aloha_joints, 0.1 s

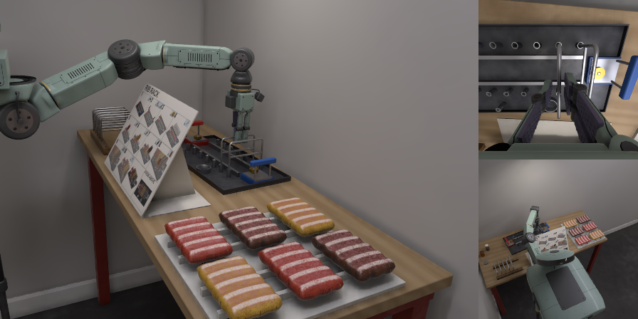R joints -14 117 112 53 56 90 -40, 865 -131 106, -1 0 -100, 11 -99 0, 20. Torso joints 613. Base. Camera 275 -1334 505, 42 84 -34, 90 -43 5
[-0.244, 2.036, 1.951, 0.928, 0.972, 1.577, -0.706, 0.17, 0.613, 0.000, 0.000, 0.000]

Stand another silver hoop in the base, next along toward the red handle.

[-0.234, 2.046, 1.881, 0.867, 1.009, 1.661, -0.696, 0.17, 0.613, 0.000, 0.000, 0.000]
